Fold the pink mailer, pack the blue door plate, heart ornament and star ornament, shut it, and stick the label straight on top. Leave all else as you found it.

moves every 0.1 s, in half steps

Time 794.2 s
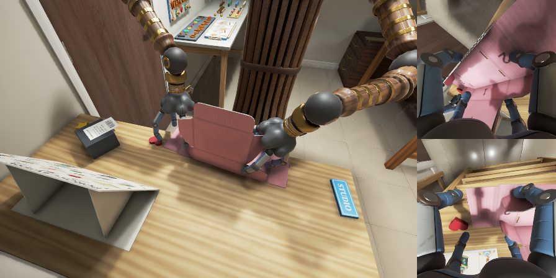C547 R471640390497598480539483409149t500419679i588500677m499587677r419500679e426510475 L540634360456587522581549467132t500578678i580498679m500427679r422499679e662571396

Ri496502502m503498502 Li498502500m500496500r500501500
Ri495502502m503497502 Lt500503501i499502500m500495500r499501500
Ri495502501m503496501 Li500502500r499501500
Rt500498500i498502501m502498501 Lt500504501m500497500r499501500
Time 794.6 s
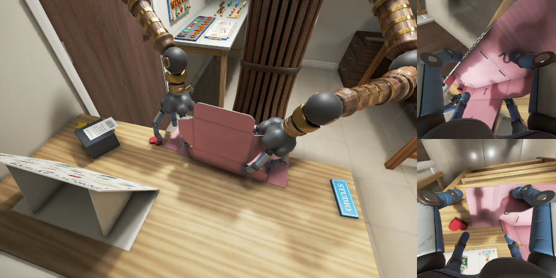C547 R471640390497598480539482409148t500419679i586500679m500586678r419500679e426510475 L540634360455587522580550467135t500578678i581499679m500423679r421499679e663571396

R503500501498500501500t500502500i494501500m500494500r502500500 Li500501500r499500500
R506498499t500503500i495500500r503500500 Lm500498500
R510498497499498498500i495500500r505500500 Lr498500500
R512496496t500502500i494501500m501494500
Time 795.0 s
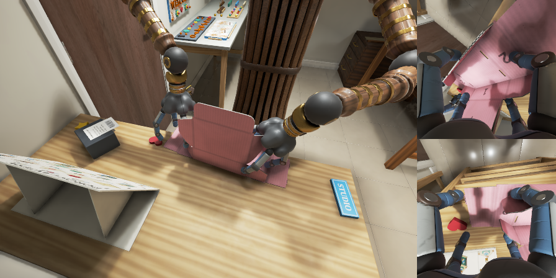C547 R472640390498598479539482410141t500421679i583498679m499581679r421500679e426510475 L540634360456587522581549467138t500578679i584499678m500421679r421500679e662571396

R512496496499500498500i494502500m501494500r505500500
R513494495496500497500t500502500i494502500m502494500r504500500 Lm500499500
R515494495498500496500t500507500i494502500m502494500r505500500
R515494495498498496500t500503500i495502500m502495500r504500500
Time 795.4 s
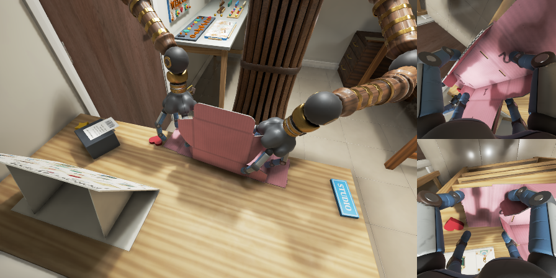C547 R474639389500598478538480410130t500424679i576498679m498574679r426500679e426511475 L540634360456587522581549467139t500579679i585499678m500420679r419500679e662571396

R517496494499498494500t500507500i495502500m502495500r505500500 Lt500504500
R517496494500498491500t500504500i495502500m502496500r505500500
R519496493499498489500t500504500i495502500m502496500r505500500e501504497
R521496492501498488500t500505500i495503500m502497500r504500500e501506497 Li497501501
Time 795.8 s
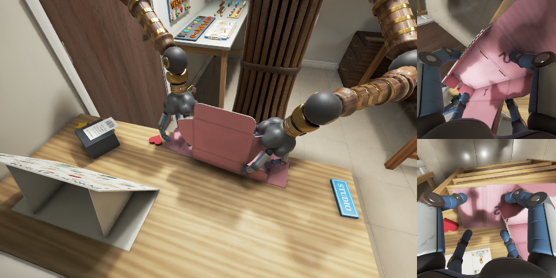C547 R477639388505597477539477411118t500430679i568496679m498567678r432500679e425511475 L540634360456587522581549467139t500579679i585499678m500420679r419500679e662571396

R526496489502498490500t500505500r503500500e505510488
R531494486505500493500t500506499i493504499m502492499r509500499e511504474
R536496486t500515498i481505497m502479497r522500496
R537498485504502498500t500517497i480504496m502477496r524500495
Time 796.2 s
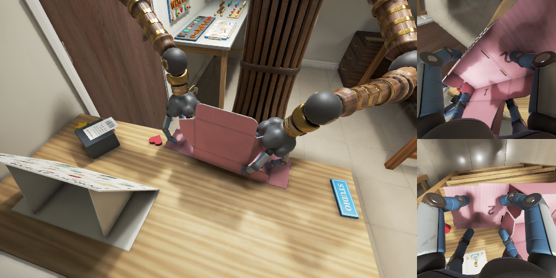C547 R482638385511597479539477411098t500439678i554495677m498557677r443500678e427512473 L540634360456587522581549467140t500580679i584501679m500420679r419500679e663572396

R537498485t500511498i490504498m502487498r514500497
R533500490t500501500i503503501m501501501r500500501
R526502494t500490502i517502504m501516504r485500504
R521502494t500483503i525502504m501524504r477500504
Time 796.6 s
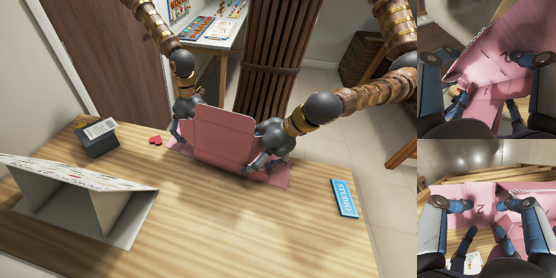C547 R488638383511597480538477410081t500446677i547499676m499547676r451500677e429514468 L540634360456587522581549467140t500580679i586500679m500420679r419500679e662572395

R518500495t500483502i529501503m501529503r478500502
Ri525501500m501525500
Ri519500499m500519499
R503500501i514499499
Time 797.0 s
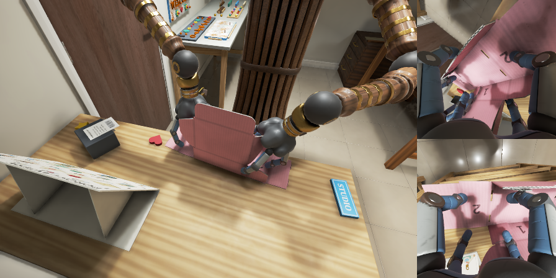C547 R490638382511597480538478410126t500430679i573501679m501575679r430500679e430514467 L540634360456587522581549467140t500580679i590501679m500420679r419500679e662572395

hold
Ri508498500m499504500
Ri506498499m499502500
R504496503t500501500i508498499m499506500r501500500e504496494
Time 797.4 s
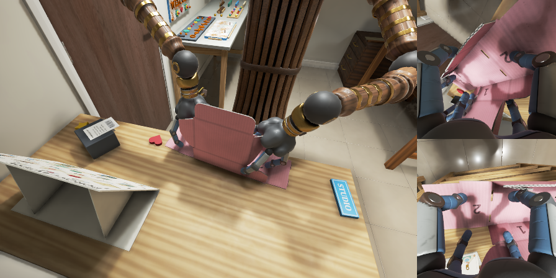C547 R490638382511597480538478410128t500430679i576501679m501577678r430500679e430514467 L540634360457587522581549466140t500580679i591501678m500420679r418500679e662572395

R504494503t500503500i498499500m499496501r503500500e504498494
R505492502499500498500i495499500m499494500e500498500
R505490502t500504500i490499500m499488500r504500500
R501486502498500496500t500505499i494499499m499494499r507500499
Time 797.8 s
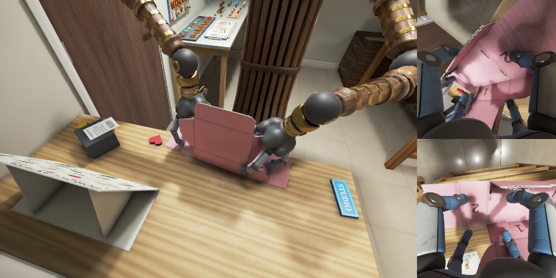C547 R491637382512597480538477410121t500432679i572501679m501572679r432500679e429513467 L540634360456587522581549467140t500580679i590500679m500420679r418500679e662571396

R501486502t500514498i484499498m499485499r519500497
R498482501501498497500t500524495i471499494m499472494r533500492
R483474506t500531491i460500488m500461488r541500486
R459464516504500498500t500527491i465500488m500465488r535500487
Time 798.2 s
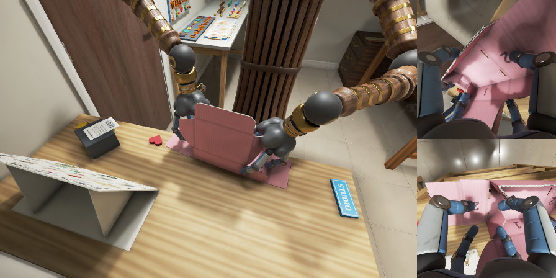C547 R489633382514597480538476411064t500458674i541500673m500542673r465500671e428511470 L540634360456587522581549467139t500579679i588500679m500420679r418500679e662571396

R439462526505500493500t500520494i476500492m500476492r524500492e478476549 Le498510505
R424466532506500486500t500514498i486500497m500486497r514500498e472490568
R414474535507500478500t500485510i519500512m500519512r475500514e469516581 Le497510504
R409480537508498476500i523500513m500522513
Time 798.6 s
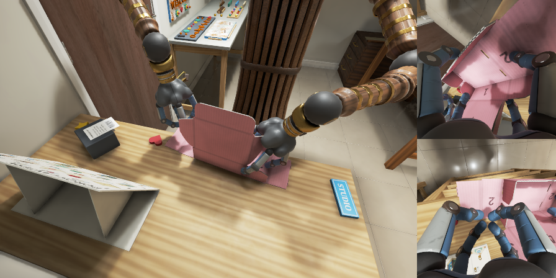C547 R476626388521596484536477410021t500478669i518500666m500519666r487500665e422508485 L540634360456587522581549467139t500579679i587500679m500420679r418500679e662571396

R433486527505498479500
R471494513
hold
L502506504
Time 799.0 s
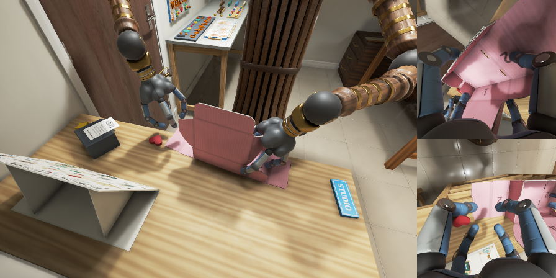C547 R465624393533594487534475409063t500458679i541500678m500541679r458500678e419513494 L540634360456587522581549467139t500579679i587500679m500420679r418500679e662571396

hold
hold
R512508541494510492500e490514547
R521516577489520483500e483526599
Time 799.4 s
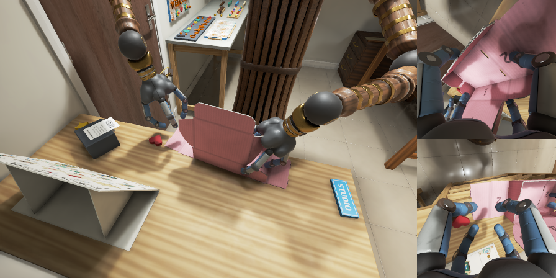C547 R465624393533593486533475409063t500458679i541500678m500541679r458500678e419514498 L540634360456587522581549467139t500579679i587500679m500420679r418500679e662571396

R524522591486524478500e486540622
R524524587486524478500
R523528580486522478500
R521534572486522478500
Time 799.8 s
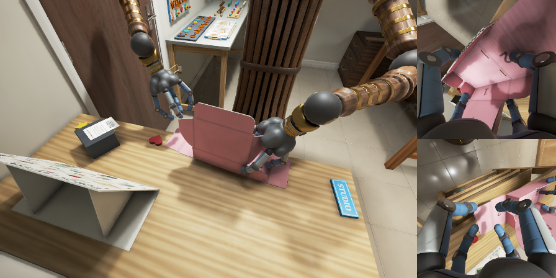C547 R471630413544584469509461408063t500458679i541500679m500541679r458500678e417523526 L540634360456587522580549467139t500579679i587500679m500420679r418500679e663571396

R517546563486522478500e524576613
R512558554485522479500
R507572546483522480500
R505582536482522482500
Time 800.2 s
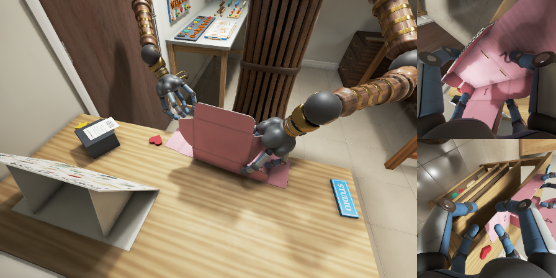C547 R474640424549573454490452413063t500458679i541500679m500541679r458500678e426543551 L540634360456587522581549467139t500579679i587500679m500420679r418500679e662571396

R502582517483518484500e573622564
R501574497486514487500
R497560477488510490500
R494544462489506492500
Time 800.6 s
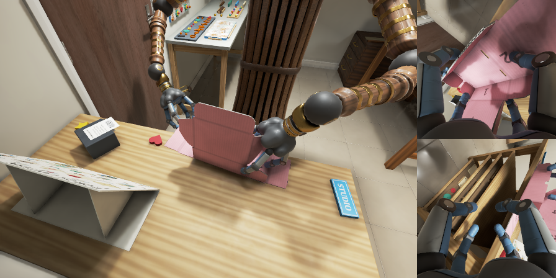C547 R474658424551560438472443423063t500458679i541500679m500541679r458500678e441568560 L540634360456587522580549467139t500579679i587500679m500420679r418500679e662571396

R490522458
R490498463
R493474477
R498458492500498500500m500501500e475470490
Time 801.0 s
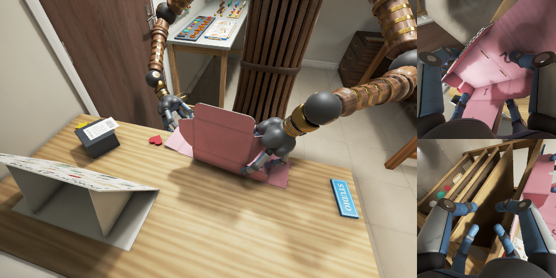C547 R471659416552557436470442424063t500458679i541500679m500541679r458500678e442573555 L540634360456587522581549467139t500579679i587500679m500420679r418500679e662571396

R504448498500494500500e474466493
R505444497500490500500e475468490
R508442494501484502500
R510440488502478504500
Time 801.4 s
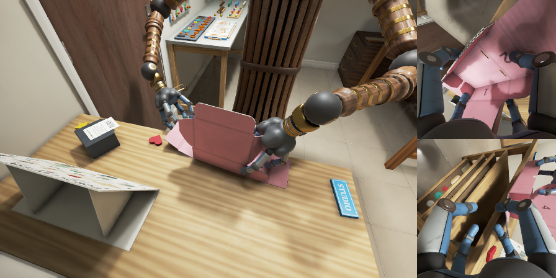C547 R472647416556558441476442422063t500458679i541500679m499541678r458500678e436565553 L540634360456587522581549467139t500579679i587500679m500420679r418500679e662571396

R509442482505472504500
R508446480505468506500m502502501
R507454474504466507500e462458421
R506462468505468509500e464458413
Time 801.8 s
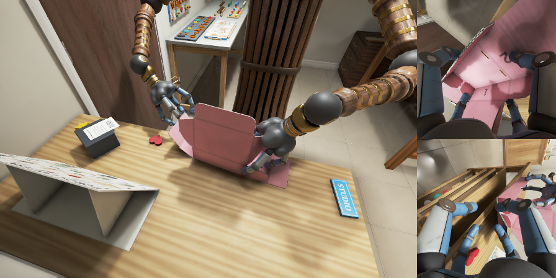C547 R474636412565562456497445417064t500458679i541500679m500542679r458500678e428556540 L540634360456587522581549467139t500579679i587500679m500420679r418500679e662571396

R504466460505474509500
R502470452505480509500
R503474445505486509500
R501476441505490509500e489472416
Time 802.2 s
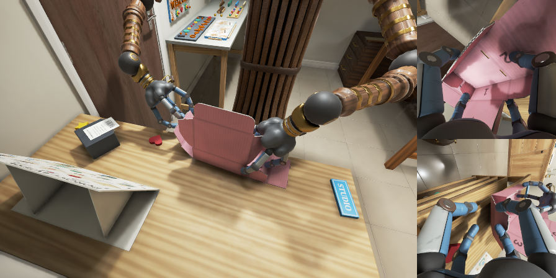C547 R474631404567567468513448416064t500458679i541500679m501542679r458500678e423549523 L540634360456587522581549467139t500579679i587500679m500420679r418500679e662571396

R506478441504496507500m500501500e491470421
R514480444504500507500
R526480458501500506500m499501500
R541480475501500506500
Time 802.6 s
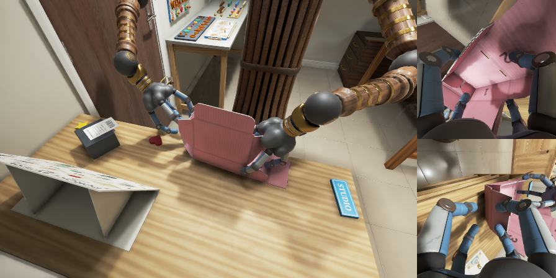C547 R475626391564572473518451415064t500458679i541500679m501542679r458500678e422543509 L540634360456587522581549467139t500579679i586499679m500420679r418500679e663571396

R547482483501500506500
R549486482503500510500e498468456
R551494481505502513500e498454443
R550500479506500517500
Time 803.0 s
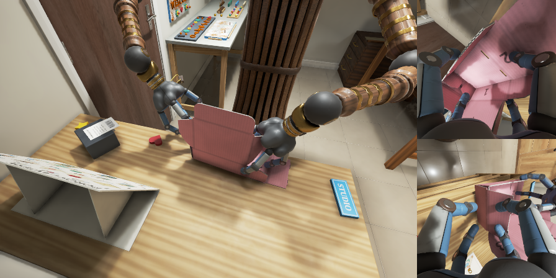C547 R486624386559577474521455413064t500458679i541500678m500542679r458500678e421536500 L540634360456587522581549467139t500579679i586499679m500420679r418500679e663571396

R548508480507500519500
R546518484507500519500i501501501
R536530486509500518500m501502501
R527540491509500518500i503502501e520476429
